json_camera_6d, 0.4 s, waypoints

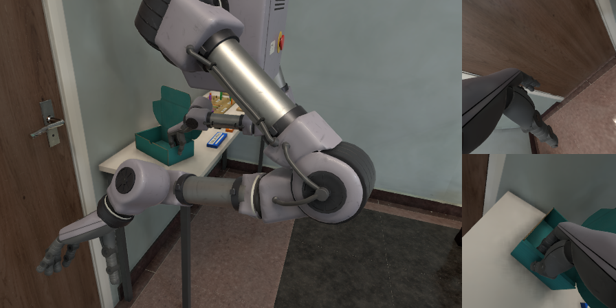R -215 -12 1264, -5 89 45, -84 -28 46, 5, tips 16 34 125, 21 54 126, 5 54 125, -11 51 122, -29 49 109. L -274 223 607, -12 98 14, 96 15 -24, 96, tips 15 12 123, 26 -105 124, 5 -106 125, -16 -106 122, -40 -102 103. Base. Camera 624, 5 -89 -45
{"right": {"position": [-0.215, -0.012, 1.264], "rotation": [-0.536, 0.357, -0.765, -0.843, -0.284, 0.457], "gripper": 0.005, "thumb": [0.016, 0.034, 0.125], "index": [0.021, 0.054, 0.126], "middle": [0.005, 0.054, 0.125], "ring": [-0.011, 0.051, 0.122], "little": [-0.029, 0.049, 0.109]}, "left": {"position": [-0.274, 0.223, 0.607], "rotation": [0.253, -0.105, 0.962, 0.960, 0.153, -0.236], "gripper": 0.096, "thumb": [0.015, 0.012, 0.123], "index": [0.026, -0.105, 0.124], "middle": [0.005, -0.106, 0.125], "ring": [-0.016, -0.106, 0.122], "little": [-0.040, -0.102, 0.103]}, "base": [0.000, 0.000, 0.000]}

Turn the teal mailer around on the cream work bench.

{"right": {"position": [-0.189, -0.019, 1.280], "rotation": [-0.240, 0.431, -0.870, -0.969, -0.157, 0.189], "gripper": 0.000, "thumb": [0.017, 0.049, 0.120], "index": [0.020, 0.045, 0.123], "middle": [0.005, 0.052, 0.124], "ring": [-0.011, 0.049, 0.121], "little": [-0.029, 0.049, 0.109]}, "left": {"position": [-0.274, 0.223, 0.607], "rotation": [0.253, -0.104, 0.962, 0.960, 0.153, -0.236], "gripper": 0.096, "thumb": [0.015, 0.012, 0.123], "index": [0.026, -0.105, 0.124], "middle": [0.005, -0.106, 0.125], "ring": [-0.016, -0.106, 0.122], "little": [-0.040, -0.102, 0.103]}, "base": [0.000, 0.000, 0.000]}
